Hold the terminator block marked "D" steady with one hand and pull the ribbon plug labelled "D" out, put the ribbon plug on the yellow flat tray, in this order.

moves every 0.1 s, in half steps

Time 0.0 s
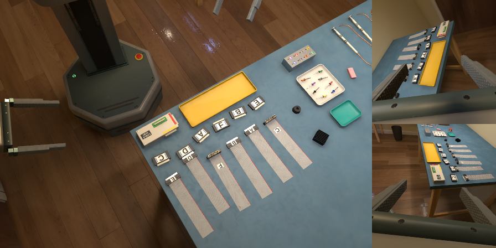C567 R411703335583550525528501404128e303717366 L540702433465548419426538555128e522716545

R498498502500500500493 L498498502500500500495
R512502501502504502500 L489508487502494502500
R536508502504512504491 L476522465505486507492
R566516504507522507500 L463538437509476513500
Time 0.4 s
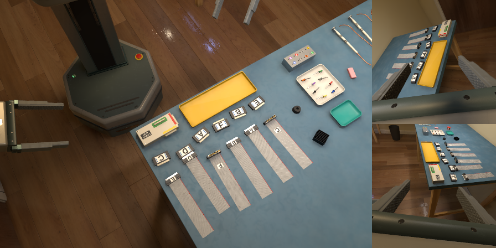C567 R415704335583551522524503403112e304717366 L538705429468548419422535552115e522716546

R588522506509530509491 L453548416514468518493
R600526506509534511500 L449552401516462520500
R606528506505536511491 L448550393518462520492
R606530506503538510500e581524495 L450546392518462518500
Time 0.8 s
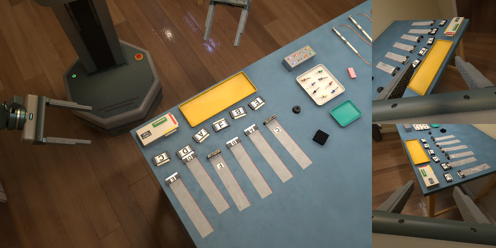C567 R432709336582556508504508400094e314719364 L530714412479554418409520536100e525715543

R606532506503540508492 L453542388520462518492
R598530505501538506500 L458534394518464516500
R586528504499534506500 L467526406516468514500e576450402
R576526505498530504492 L472520416516472514492e570444397
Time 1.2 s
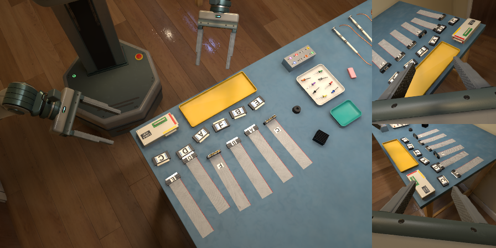C567 R450715337580560491482509402078e329724364 L524721393490561422402508519084e538708528

R566522504498528504500 L476516427515476512500e562442401
R558520503498524502500 L482512433515478510500e538486398
R552518502498522502500 L485512440513480508500e505540386
R550520502498522502491 L483510436513480508491e481584373
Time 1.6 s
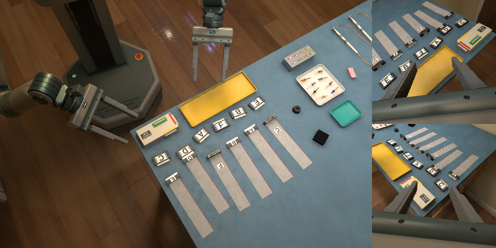C567 R460719337576561479468507406069e340727366 L521724381496568427400500506075e546704511

R556524501498526502500 L479512423517478510500e458604340
R564528499496530502500 L474512408521474510488e453590317
R574532501496534502500 L472514394525472513500e451562299
R579536499494536501500 L471514384527468511500
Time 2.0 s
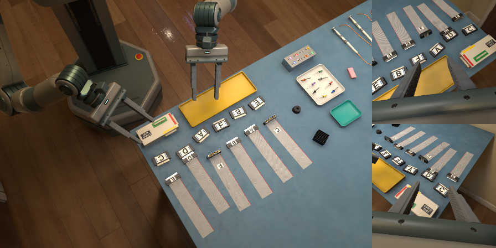C567 R472725337570562464451505413069e354731371 L518727365501577436401493490063e539719481

R575534499494536501500e589508531 L471514384527468509500
R568528500494532501500e553458478 L472512392527470507500e452484327
R561524499494528499500e525398422 L474512398525472507500e465458353
R553526496494528499500e520352394 L476516397527472507500e476432362
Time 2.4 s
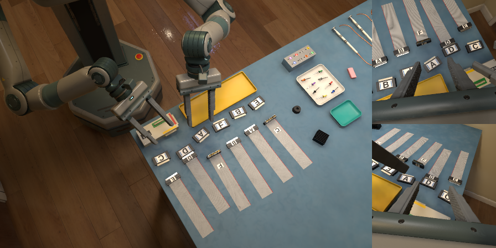C567 R485730337562560449435502424069e365725369 L513730345507586450405491471063e531718450

R549534492494530499500e539336406 L476522393530470505500e474416362
R550540486496532498500e570342436 L475528390532468504500e458412358
R552542482494534497500e594366471 L474534394532468502500e438418362
R544536481496530498500e593406499 L476536415526472501500e431440383
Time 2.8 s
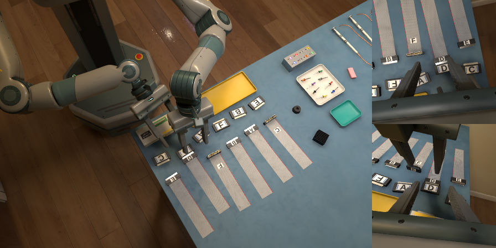C567 R495737335551557436422500438069e376699357 L509735326512595470412496452063e524704425

R534528486496524498500e579444513 L479536437520478498500
R517514492498516500500e549472514 L486526466512486499500
Re525490509
R500498500500502500500
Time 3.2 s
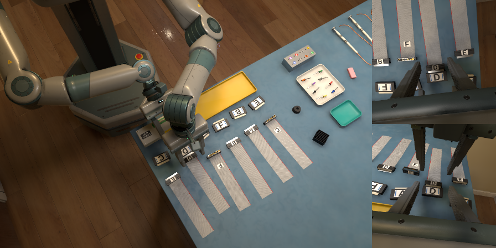C567 R498740333545556430416500445069e386692359 L507739320514597479416500445063e516698414

hold
hold
hold
hold
R496496504
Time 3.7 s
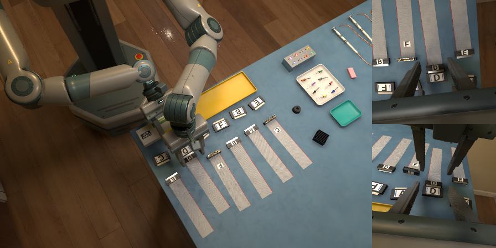C567 R499740333545556431416500445069e386692359 L507740320514597479416500445063e516699414

L496496504
hold
hold
hold
R503516488e508498503 L493512507
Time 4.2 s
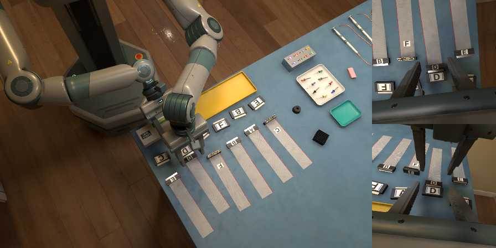C567 R498740333545556431416500445069e386692359 L507740320514597479416500445063e516699414

R511534477e515502508 L491526511
R513546475e517504510 L490538513
R510544481e517504510 L493540509
R505532489 L493538505
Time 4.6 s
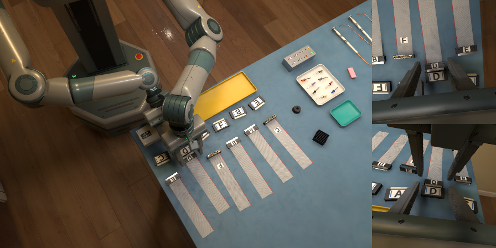C567 R501747329545556431416500445069e388692360 L506745322514597479416500445063e516702416

R501518494 L494532503
R500508500 L496524504
R498502500500502500460 L498516504
R498498502500502500460 L498510502
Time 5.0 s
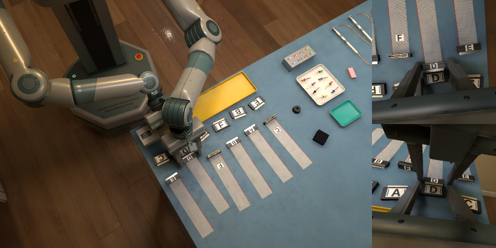C567 R501750328545556431416500445059e389693361 L505751322514597479416500445063e515705417

R498498502500500500460 L498506502
R498498502500500500490
R498498502500500500490
R498498502500500500490 L498498502500500498460
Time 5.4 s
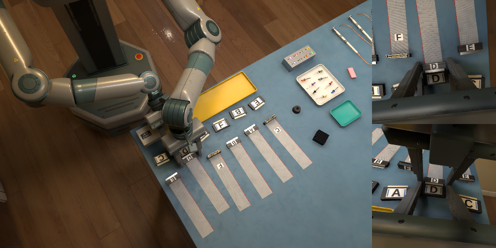C567 R501750328545556430416500446059e389693361 L505752322514597479416500445063e515705417

L498498502500500498460
L498498502500500500460
L498498502500500500490
R498498502 L498498502500502500490
L498498502500502500490
hold
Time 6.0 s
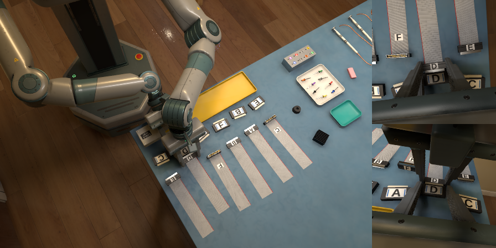C567 R501750328545556430416500446059e389693361 L505752322514597478416500445053e515705417

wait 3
Re502490498 L502498496
R495498505e502484496 L505498491
R493498507e503480494 L510498485
R493498511e503480494 L512498481498500498500
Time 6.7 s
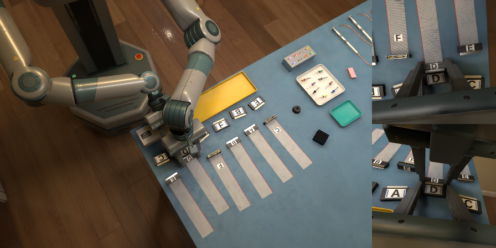C567 R501750328545555430416500446059e390691361 L505752322513597480416500446053e515704416

R492498515e505478495 L517496478
Re504480496 L521496474
L524496471
L515498478
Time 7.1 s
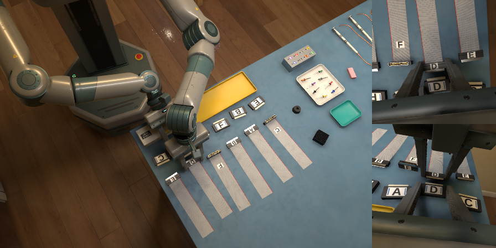C567 R501750330545556430416500445059e390687360 L508752318514597479416500446053e514703414

R496498502 L505498489
hold
hold
hold
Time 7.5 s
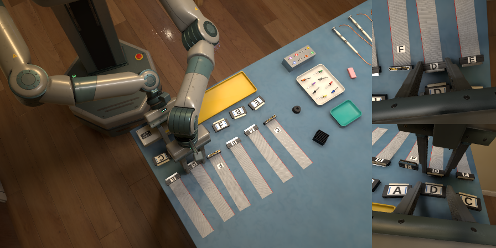C567 R500750330545556430416500446059e390687360 L509752316514597479416500445053e513702413

R496498500500500500510 L498478502493500495500
L498456502485500490500
L498426502474500485500
R498494504 L498404504466500480500
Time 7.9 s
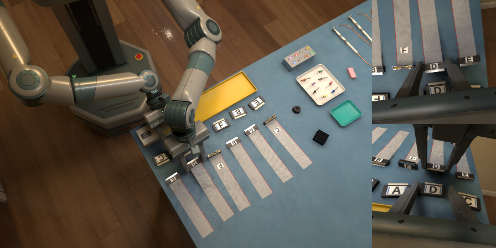C567 R500750329545556430416500446069e390687360 L509746316519594471416500445053e516702416

R493480511 L498392502463500476500
R486464520 L498386502461500473500e537484526
R468440533e482464480 L498386500461500473500e542470523
R453424541e469454470 L498386504461502475500e541470527
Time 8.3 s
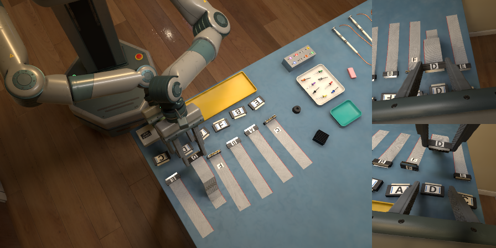C567 R498745332545556430416500446069e388685358 L509727316533580450416500445053e523700422

R431418538500496500500e442446459 L502396518464512480500
R414426528500490500500 L508408533470524484500
R400440512502484500500 L514436550479536490500
R391454499502482500500 L519462559489542495500
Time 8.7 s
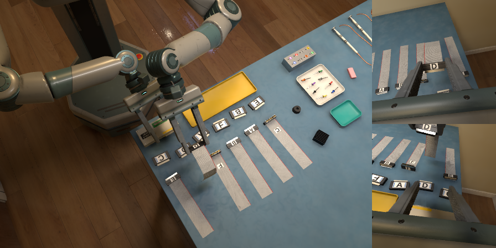C567 R485732338549556433419500441069e376676350 L511711321534566432410500456053e533696432

R387468489502480502500e362464456 L521484565494546497500
R387476483502480502500e357464463 L520496567496548500500
R399484482502482502500e374470475 L520500567496548500500
R419490485502486500500e397480486 L520502569496548502500e552484627
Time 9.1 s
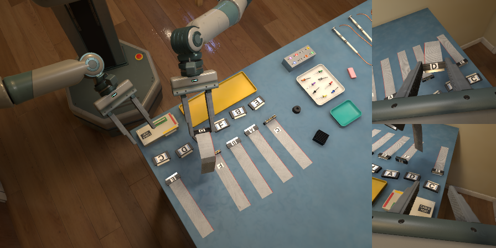C567 R466728335556557440427500432069e353670343 L514709332514563424402500482053e546694453

R451494490 L520500567496548502500
R476498495500496500500 L522502569498550502500
R492498499 L522500567500550500500
L522500567500548500500
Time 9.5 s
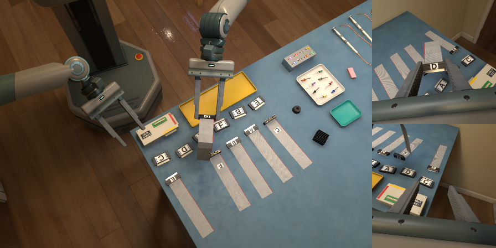C567 R460727334558557442429500429069e344669342 L518710344491562422401500511053e553688474

L522498567502548500500
L522500567504548498500
L521500565506548499500
L521500565508548497500
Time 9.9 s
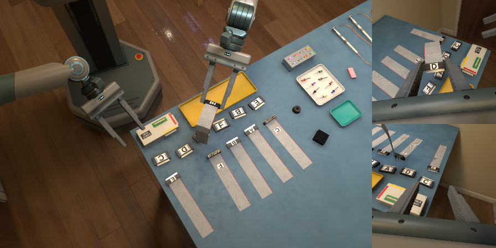C567 R460727333558557442429500429069e344668342 L523711355470564429408500539053e556681486

L519500565511548495500
L518498567511548493500
L517498564511546491500
L517498564511546489500
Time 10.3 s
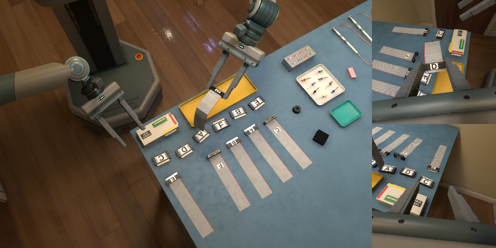C567 R460727333558557442429500429069e344668342 L526711367454569444422500563053e556679489

L517500564512546487500
L517500562514544485500
L514500552512538485500
L511500542510530487500
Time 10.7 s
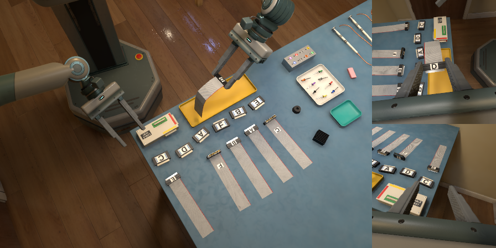C567 R460727333558557442429500429069e344668342 L530711377447576462441500581053e556678486

L505500525
L500500514502508496500
hold
L498498502
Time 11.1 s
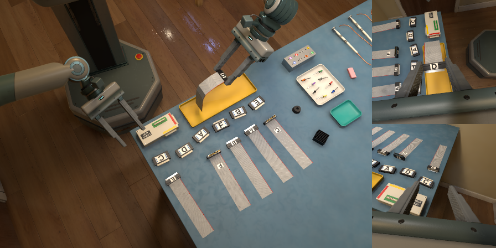C567 R460727333558557442429500429069e344668342 L531712380447579468448500585053e556677485

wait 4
L498496500
hold
hold
hold
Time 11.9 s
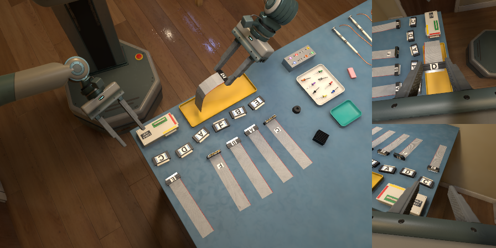C567 R460727333558557442429500429069e344668342 L531712380447579468448500585053e556677484

L509522509502500498500
L522546517505502495500
L545566531507500491500
L562570539510500485500
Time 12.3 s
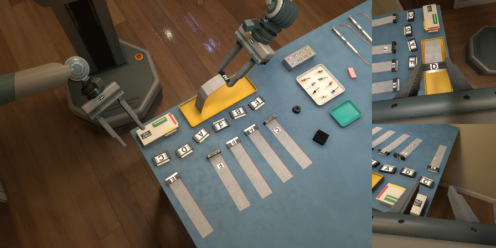C567 R460727333558557442429500429069e344668342 L534718382449580470448499586053e556678486

L569578544513500477500
L569586544515500472500
L560594539518500468500
L550596534520500466500
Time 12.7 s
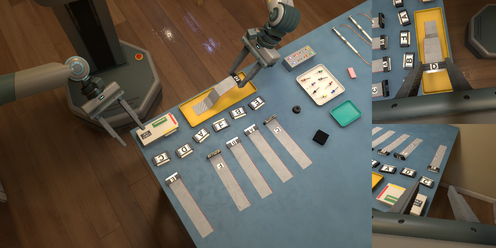C567 R460727333558557442429500429069e344668342 L547733389461589477448500585053e556679489

L537588526518500470500
L524574519515500474500
L513554512510500481500
L505536505
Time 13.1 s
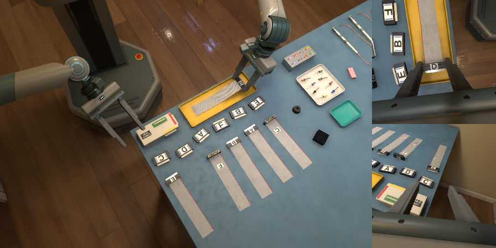C567 R460727333558557442429500429069e344668342 L552747393476596486448499585053e555682487

L502522502
L500512502500500498500
hold
hold
